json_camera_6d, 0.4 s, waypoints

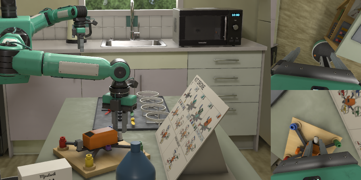R -54 135 1388, 0 97 24, 93 9 -36, 23. L -315 -241 2291, 0 97 24, 25 23 -94, 110. Base. Camera 1341, -1 -97 -24
{"right": {"position": [-0.054, 0.135, 1.388], "rotation": [0.373, -0.224, 0.900, 0.928, 0.090, -0.362], "gripper": 0.023}, "left": {"position": [-0.315, -0.241, 2.291], "rotation": [0.968, -0.064, 0.241, 0.249, 0.233, -0.940], "gripper": 0.110}, "base": [0.000, 0.000, 0.000]}

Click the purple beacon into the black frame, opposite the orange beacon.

{"right": {"position": [-0.054, 0.081, 1.406], "rotation": [0.501, -0.212, 0.839, 0.865, 0.122, -0.486], "gripper": 0.034}, "left": {"position": [-0.316, -0.241, 2.291], "rotation": [0.968, -0.064, 0.241, 0.249, 0.231, -0.941], "gripper": 0.110}, "base": [0.000, 0.000, 0.000]}
